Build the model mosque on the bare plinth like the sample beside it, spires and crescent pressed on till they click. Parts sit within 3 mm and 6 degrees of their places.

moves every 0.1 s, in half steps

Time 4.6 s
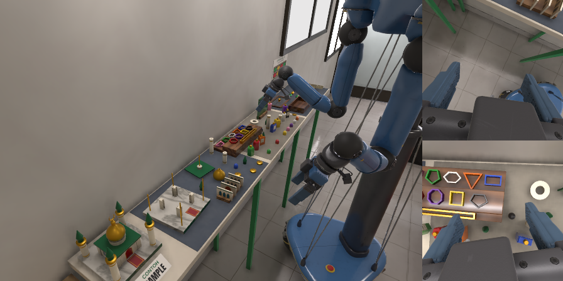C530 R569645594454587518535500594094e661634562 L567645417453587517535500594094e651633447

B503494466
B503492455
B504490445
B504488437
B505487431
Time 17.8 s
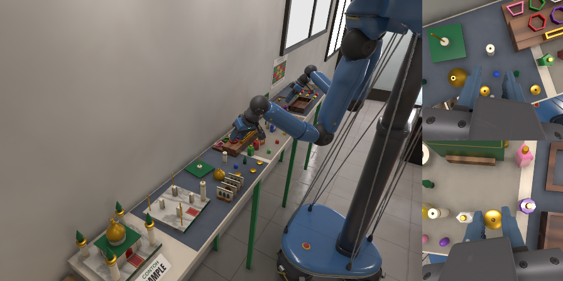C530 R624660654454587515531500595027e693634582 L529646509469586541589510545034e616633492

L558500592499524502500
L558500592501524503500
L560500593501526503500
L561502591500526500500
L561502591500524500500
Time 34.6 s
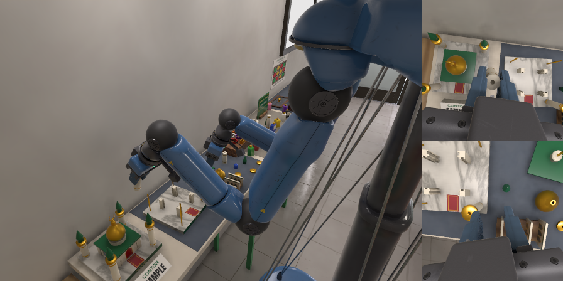C530 R498651461467594510529500596034e589632460 L443624410455583533560501580020e525630378

R556500596 L486520600488500484500
R555500595502502501500 L487538589490500485500
R556500593503504504500 L491560570490500485500
R556500593 L493578549492500486500
R556500593502504501500 L497578526494500490500
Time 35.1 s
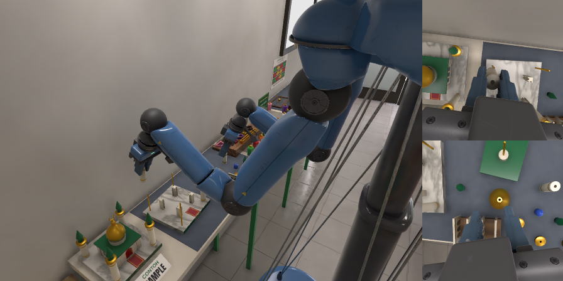C530 R514651487465593511532500595034e603634463 L440637433468592523560501580020e518626389

R555498595502504501500 L500566512495500493500
R555498595503504504500 L501548503496500495500
R555500595 L501530498497500496500
R555500595503504502500 L501514498
R554500596503504502500
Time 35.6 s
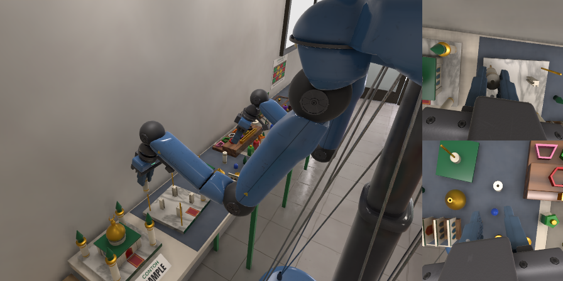C530 R527650511463592513534500594034e608634464 L440648434473594520560500580020e520627388

R554500596501504503500
R555500595501504503500
R555500595503504502500
R554500596503504502500
R554498596502504501500
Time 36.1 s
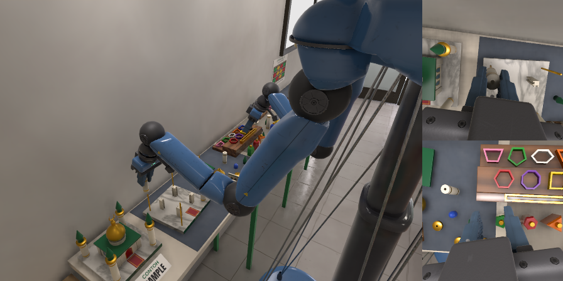C530 R544651540460590516538500593034e606634470 L440648434473594520560500580020e520627388

R555498595502504501500
R555500595502504501500
R556500596503504502500
R555498595503504504500
R555498595
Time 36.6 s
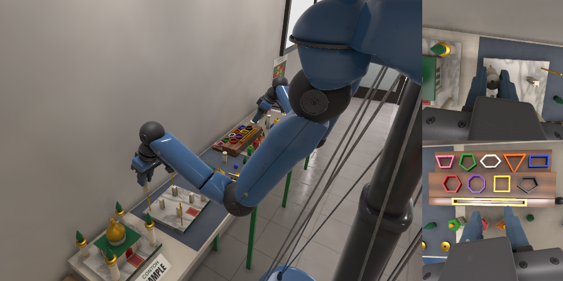C530 R560650566458589518541500591034e605631485 L440648434473594520560500580020e520627388

R555498595502504501500
R555498595502504501500
R556500596502504501500
R555500595503504502500
R554498592
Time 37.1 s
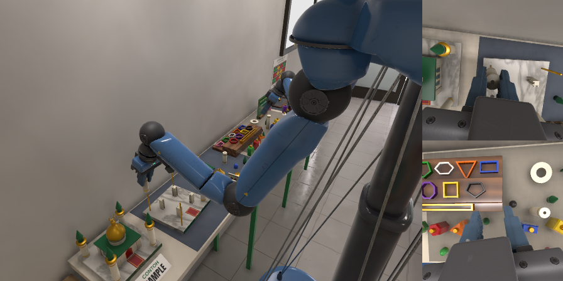C530 R575650593457588521543500590034e607623505 L440648434473594520560500580020e520627388

R551500588502502501500
R543510575502502501500
R532520557502502501500
R519526531502502501500
R507524513
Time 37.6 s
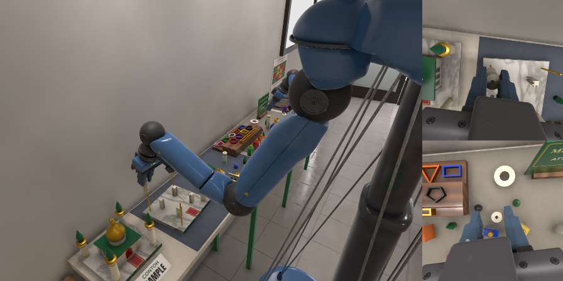C530 R586654610456587522544500590034e612614518 L440648435473594520560500580020e520627388

R501514503
hold
hold
hold
hold
hold
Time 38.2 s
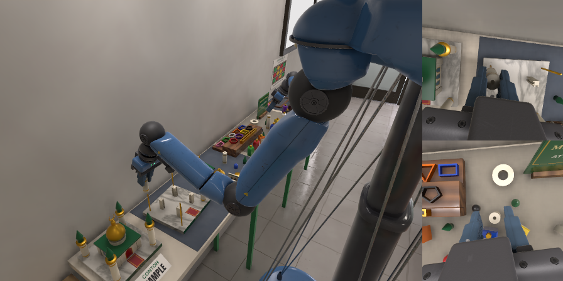C530 R586656611457587522545499590034e612614518 L440648434473594520560500580020e520627388

R501512498 L502512501
R501526498499502502500 L504522500502500501500
R501542498501502503500 L503520499
R503552499 L500510500
R501550498 L499506502
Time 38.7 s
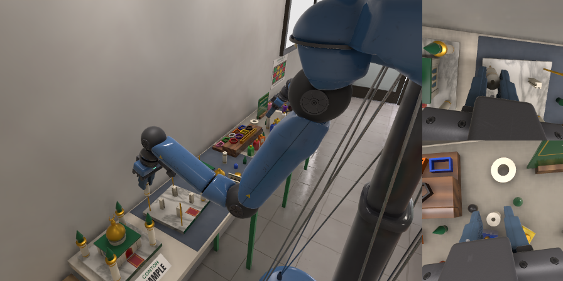C530 R586666611456587523545500589034e612615517 L440652435472594521560500580020e522628387

R500540500 L499506502
R500526500 L500508500
R500514500 L500508500
R500506500 L498506499
hold
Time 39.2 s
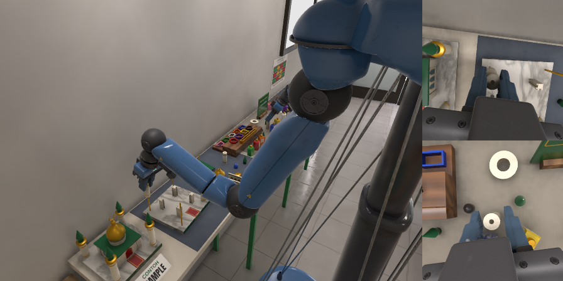C530 R586672611456587523545500589034e612615518 L440654435473594521560500580020e522628387

hold
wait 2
L500518500
L500540500
L500558500
L500566500
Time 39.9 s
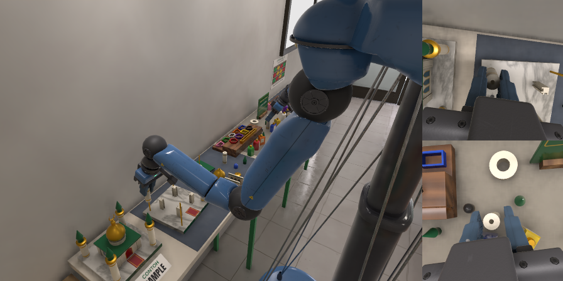C530 R586672611456587523545500589034e612615518 L440662435472594521560500580020e524629386

L500560500
L498548499
L498530499
L498514499
hold
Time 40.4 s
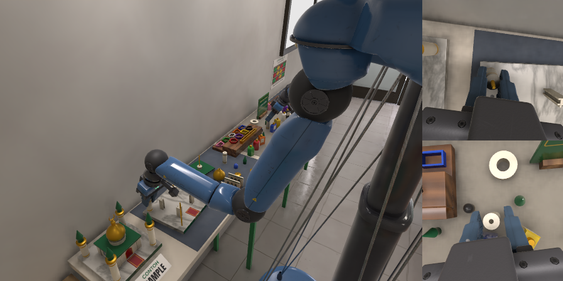C530 R586672611456587523545500589034e612615518 L440673435472594521560500580020e526629385

hold
R498500499499500502466 L500502500500500500514
hold
R500498500500500500500
hold
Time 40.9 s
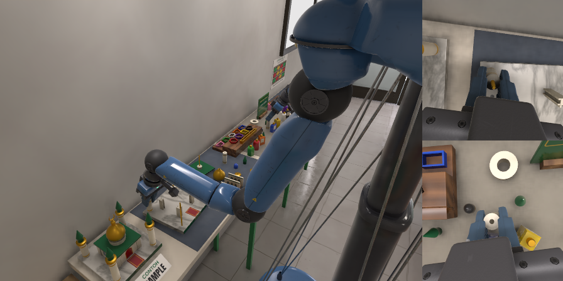C530 R586672611455586523545500589020e612615518 L440673435472594521560500580024e526629385

hold
hold
R501488498 L501488498
R499466497500498500500 L501468498
R497440494500494500500 L500442500500500500509
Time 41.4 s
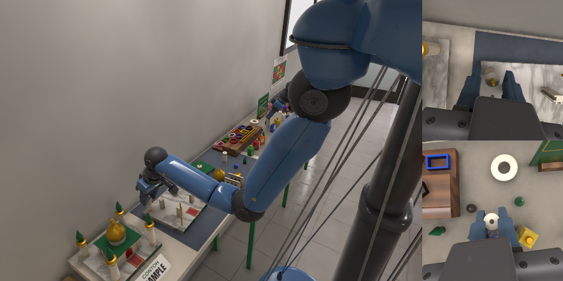C530 R586667610455587522544500590019e612615517 L440669435472594521560500580041e526629385

R490414485503490499500 L500414500
R483404470504488500500 L499398497
R474408453503488502500 L500394496
R463420438503486502500 L507414474
R454436426503484502500 L520452436
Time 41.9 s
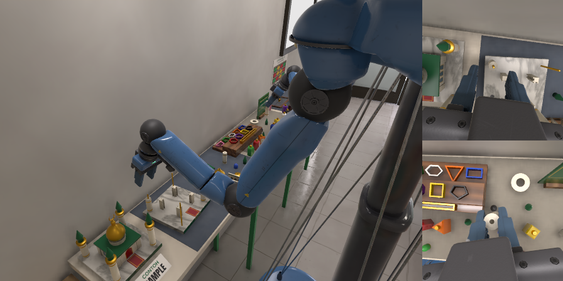C530 R579643599453586521534496594019e610619512 L442644431472594521560500580043e520627388

R449452414503484502500 L529482406
R446464408503484502500 L532494397
R444476404503484502500 L533500395
R444488404503482502500 L533502395498500499500
R443496406503482502500 L532504397
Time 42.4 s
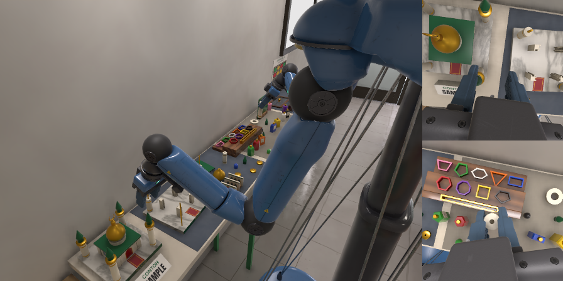C530 R564636574449584517520492598019e606627498 L450643402472594521560500580043e530632377

R441498405503482502500 L533508399
R441500405504482505500 L531522403
R444500404504482505500 L527540410
R444498403503482504500 L522554432
R444498404501482503500 L514560458
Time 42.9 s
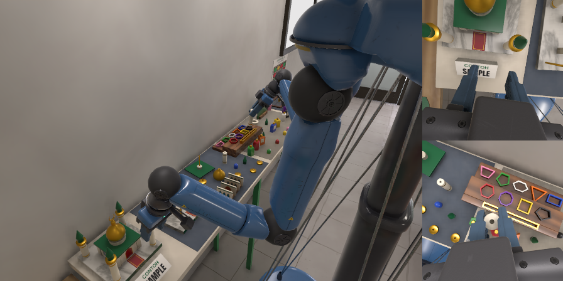C530 R550636550445582512505489599019e605632481 L457651381472594521560500580043e543634371

R443500406501482503500 L507554479
R443502406500482504500 L501538494
R444500404500480504500 L500522500
R444500404499480502500
R444500403497482501500 L501500498
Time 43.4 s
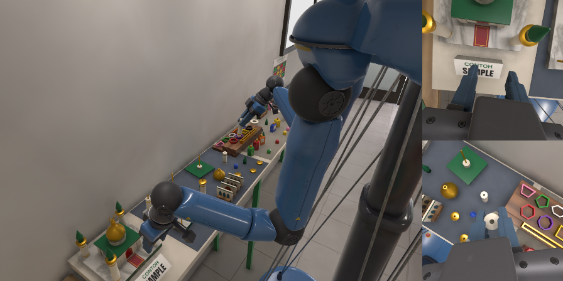C530 R532636521442581501486488598019e606634469 L458660378473594520560500580043e548634371

R444498403497482501500
R445498405497480501500
R445500405496480500500
R446500404496482500500
R444500403497482498500
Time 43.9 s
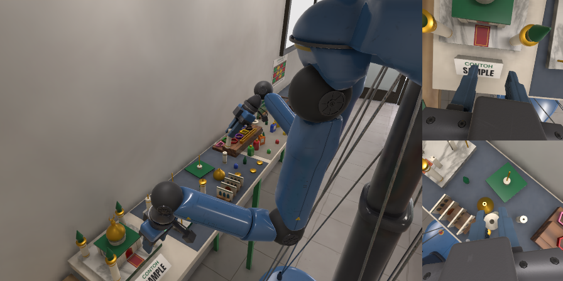C530 R517636494443581489470491595019e606634465 L458660378472594520560500580043e548634371

R444500403497482498500
R445500405497482496500
R445500405496482495500
R444500403496482495500
R445500405498484495500
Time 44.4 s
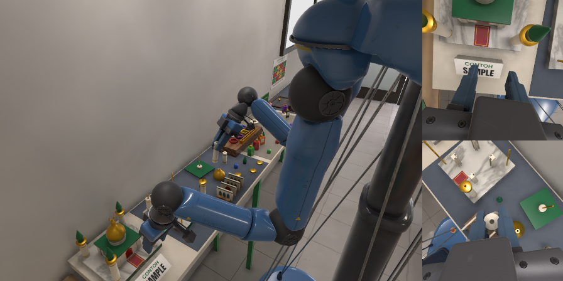C530 R503636468449583478454495589019e597633465 L458660378472594520560500580043e548634371

R445500405498484495500
R446500404498484495500
R445500405500484496500
R445498405500484496500
R445498405500486496500
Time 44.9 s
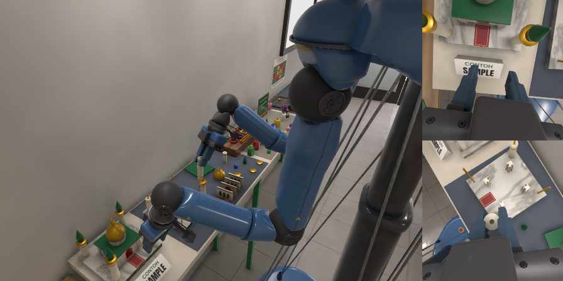C530 R488636441458586472441498581019e582629461 L458660378472594520560500580043e548634371

R447500406500486496500
R446500408499486497500
R450498417499488497500
R459498429501492498500
R468498446500494500500
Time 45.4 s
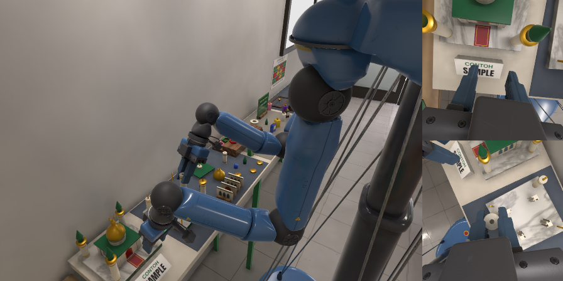C530 R475636419463587468433499574019e567622453 L458660378472594520560500580043e548634371

R479498463500496500500
R488498480500498500500
hold
hold
hold
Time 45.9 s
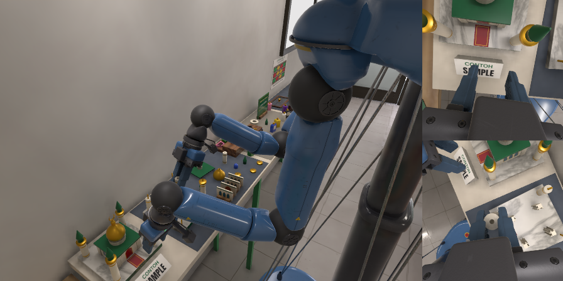C530 R473636415464587467432499573019e564620450 L458660378472594520560500580043e548634371

hold
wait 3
R501508503498498499500
R501518503
R502516501
R500510500
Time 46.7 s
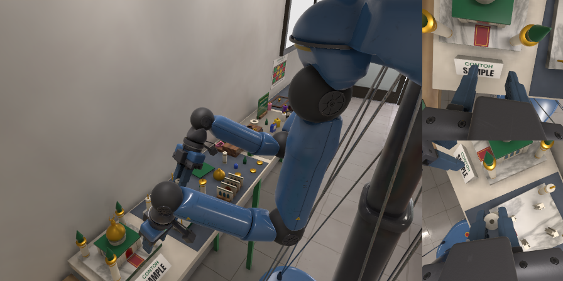C530 R473639415465587466431500572019e565621451 L458660378472594520560500580043e548634371

R498506499
R498506499
R498506499
R500508500
hold
